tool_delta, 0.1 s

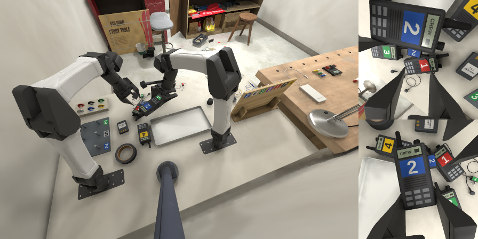R -126 508 420, -35 91 -21, -67 -9 74, 58. L -230 503 426, 22 96 17, -72 27 -64, 51. Camera 1430, 0 85 52, 100 0 0

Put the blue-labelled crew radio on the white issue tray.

R497481498501500498490 L479513495500500495500
